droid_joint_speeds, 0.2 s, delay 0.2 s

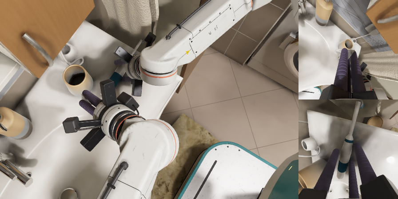R joints 85 43 86 115 25 95 78, 631 -117 21, 49 -4 -87, -43 -88 -21, 47. L joints 117 41 77 128 32 87 121, 605 50 230, 76 -12 -64, 47 -58 67, 10. Torso joints 645. Camera 386 134 912, 14 -22 -96, -84 -54 0

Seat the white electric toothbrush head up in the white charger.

[0.00, -0.01, 0.00, -0.01, 0.01, 0.01, -0.01, 0.94, 0.00, 0.00, 0.00, 0.00, 0.00, 0.00, 0.00, 1.00, 0.000]
